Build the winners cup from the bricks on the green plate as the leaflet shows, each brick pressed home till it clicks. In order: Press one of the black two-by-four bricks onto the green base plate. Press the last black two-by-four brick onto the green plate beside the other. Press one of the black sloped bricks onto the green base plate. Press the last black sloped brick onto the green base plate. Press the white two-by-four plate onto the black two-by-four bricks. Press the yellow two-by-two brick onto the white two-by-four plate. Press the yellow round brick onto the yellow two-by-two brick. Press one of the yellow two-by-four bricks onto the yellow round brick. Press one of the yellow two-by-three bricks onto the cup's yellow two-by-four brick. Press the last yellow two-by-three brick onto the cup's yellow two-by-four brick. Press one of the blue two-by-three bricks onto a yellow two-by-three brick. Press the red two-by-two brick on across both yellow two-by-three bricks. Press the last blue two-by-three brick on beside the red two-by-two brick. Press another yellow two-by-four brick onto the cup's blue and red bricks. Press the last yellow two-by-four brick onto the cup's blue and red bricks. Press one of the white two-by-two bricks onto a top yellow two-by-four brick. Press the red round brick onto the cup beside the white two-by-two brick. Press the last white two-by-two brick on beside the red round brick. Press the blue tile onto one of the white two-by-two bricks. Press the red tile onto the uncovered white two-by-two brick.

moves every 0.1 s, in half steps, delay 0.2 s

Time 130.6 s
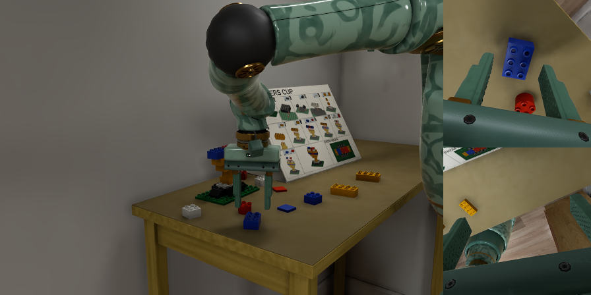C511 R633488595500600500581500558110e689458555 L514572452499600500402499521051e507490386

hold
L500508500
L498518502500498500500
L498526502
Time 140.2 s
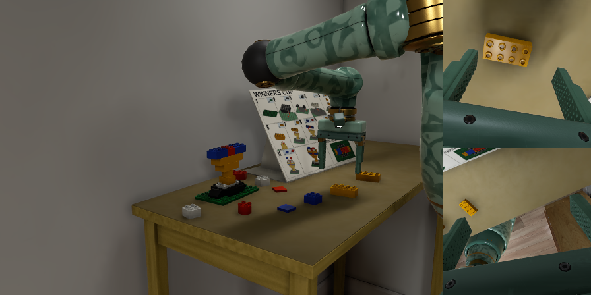C511 R633488595500600500581500558110e689458555 L576567505499600500417499555083e523498459

L502518498
hold
hold
hold
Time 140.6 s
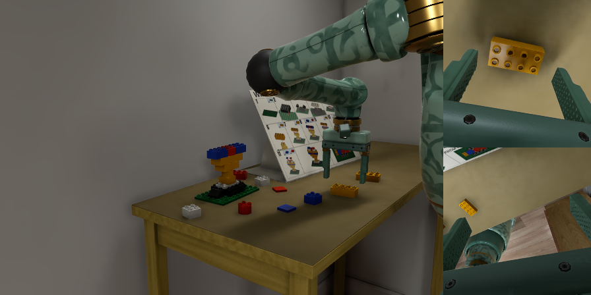C511 R633488595500600500581500558110e689458555 L578573505499600500416499554083e524502460

L502508500
L502520500
L502528498
L500528500
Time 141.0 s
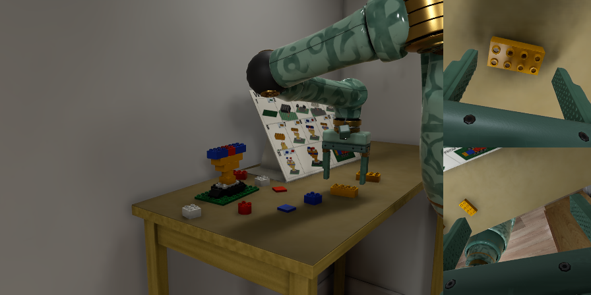C511 R633488595500600500581500558110e689458555 L578574505499600500416499554083e525503460

L500522500
L500514498
hold
hold
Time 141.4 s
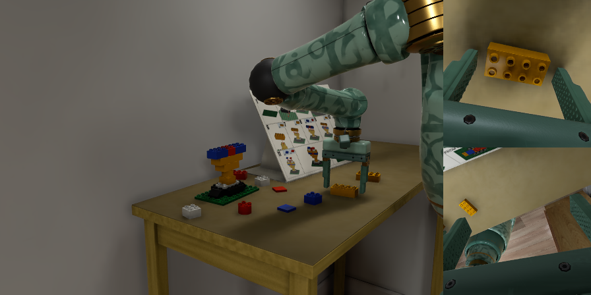C511 R633488595500600500581500558110e689458555 L578580505499600500416499554083e526506459

L500500500500500500460
L500500500500500500460
L502498500500500498460
L502498498500500500490
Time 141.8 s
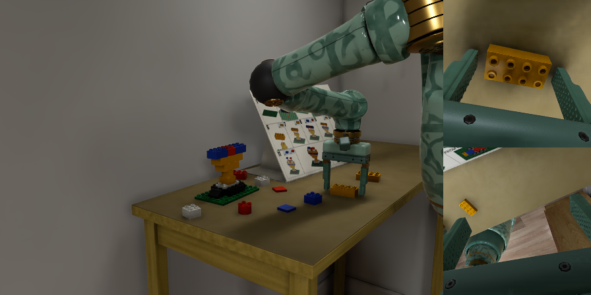C511 R633488595500600500581500558110e689458555 L578580505499600500416499554068e526507459

L500496498500498500490
L498484500500496500490
L496470499500492500500
L490460500500484500500
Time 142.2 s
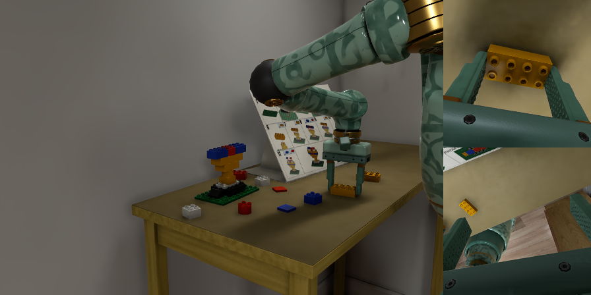C511 R633488595500600500581500558110e689458555 L579580505499600500416499554062e526507459

L481458503500478500500
L469456505500472500500
L456456507500468500500
L446456507498466500500
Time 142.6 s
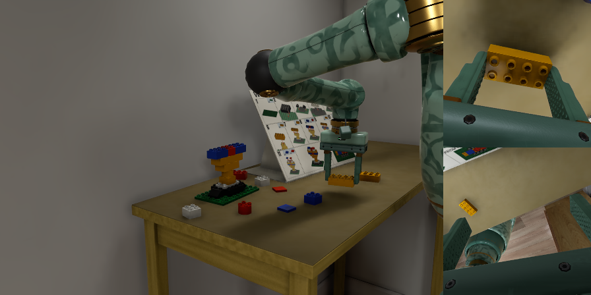C511 R633488595500600500581500558110e689458555 L576572505499600501410499544062e523501459

L437460509498464500500
L433464511500462500500
L433466511502462500500
L431468510500462502500
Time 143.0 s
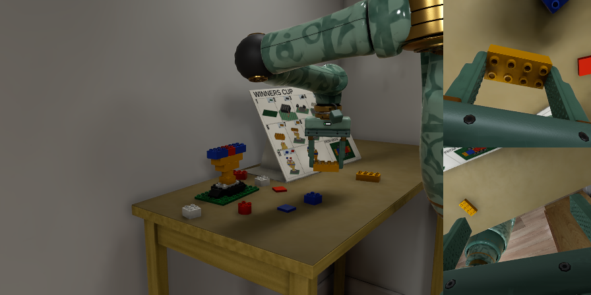C511 R633488595500600500581500558110e689458555 L565563507500600500402500520062e518493454

L431470510500462502500
L431470510500462500500
L431470510500462500500
L429470510500462502500
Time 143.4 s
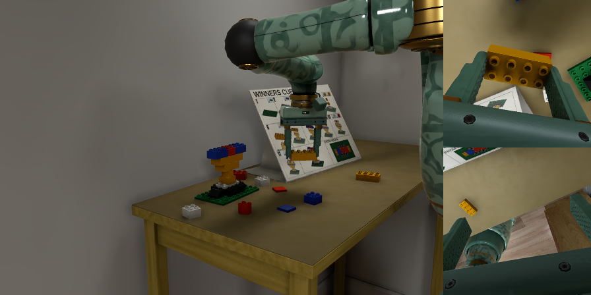C511 R633488595500600500581500558110e689458555 L549556509499600500400499491062e513487449

L429472510500462502500
L431470510502462500500
L431470510502462500500
L431470510500462502500
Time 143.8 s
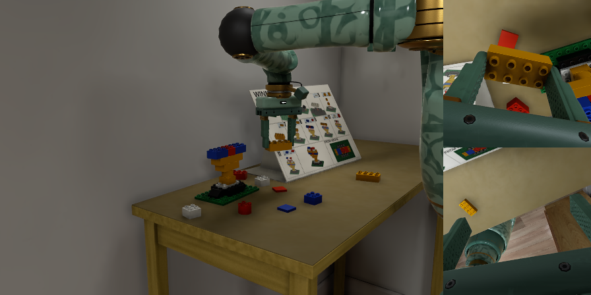C511 R633488595500600500581500558110e689458555 L534550511499600500407499462062e511483445

L431470510500462502500
L433472511502464500500
L439478510502466500500
L450492505500472502500
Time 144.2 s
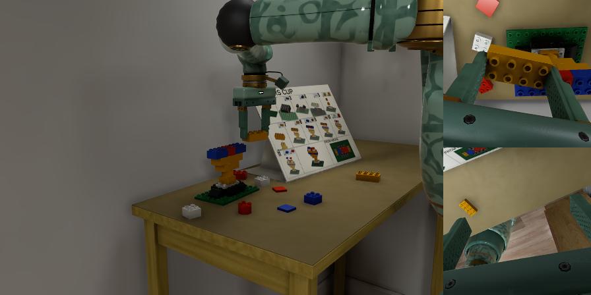C511 R633488595500600500581500558110e689458555 L519543514499600500422499437062e510479443

L467506504500480502500
L483512503
L496512501
L502508498
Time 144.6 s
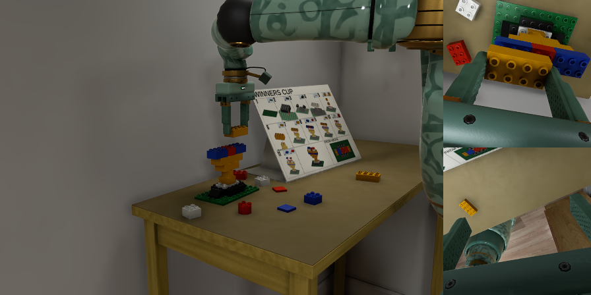C511 R633488595500600500581500558110e689458555 L508541515499600500438499422062e510478444

hold
L500500498500498500500
hold
hold
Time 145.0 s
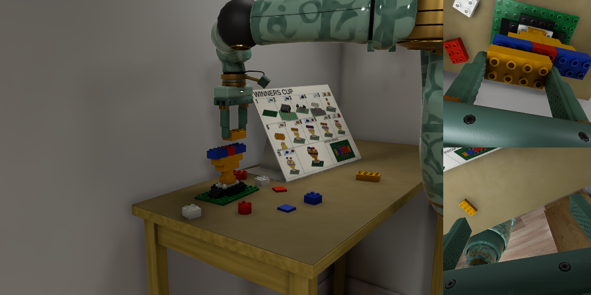C511 R633488595500600500581500558110e689458555 L507543515499600500438499421062e510479444

L502502500498502498500
L502508500496502497500
L500514500
L498518500
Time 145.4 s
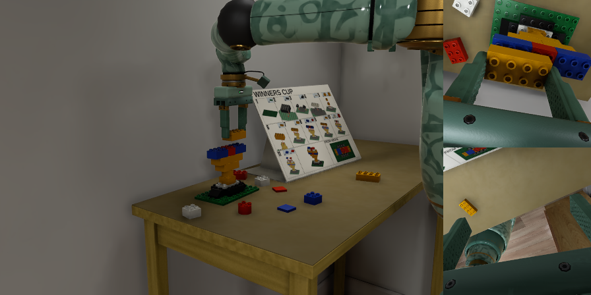C511 R633488595500600500581500558110e689458555 L507544515500600499438499421062e510479444

L500514500
L500510498
L498508498
L499510496
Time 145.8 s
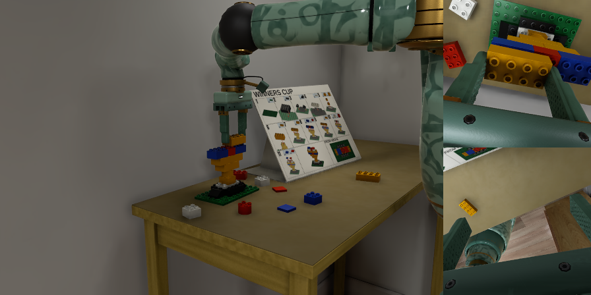C511 R633488595500600500581500558110e689458555 L507547516500600498438499421062e511481445

L497514495498500500500
L495516493
hold
hold
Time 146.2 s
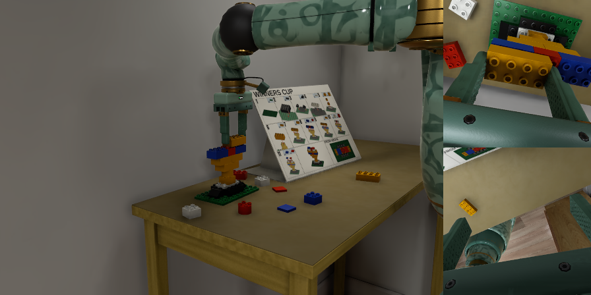C511 R634488595500600500581500558110e689458555 L507547516500600498438499421062e511481445

hold
L498508498
L500500500500500500510
L500498500500500500509
hold
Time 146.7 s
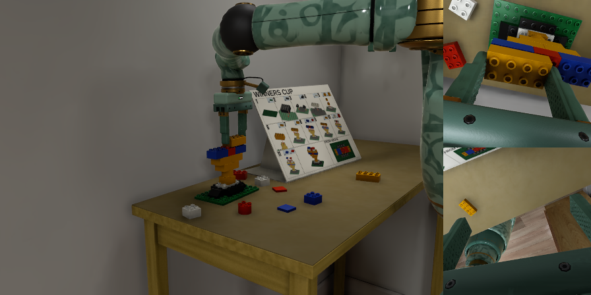C511 R634488595500600500581500558110e689458555 L507548516500600498438499421062e511482446

hold
L502494498
L500480500502500500500
L498466500504500503500
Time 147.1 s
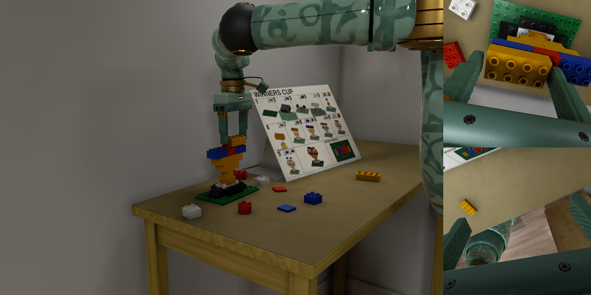C511 R633488595500600500581500558110e689458555 L507547516500600498438499421071e511481445

L500474498
L502490498502500500500
hold
L500500500500500500460
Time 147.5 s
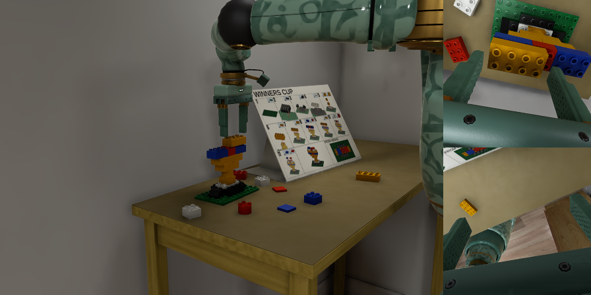C511 R633488595500600500581500558110e689458555 L507542516499600500438499421071e510479444

L500500498500500500460
L502500498500500500460
L500500498500500500481
hold
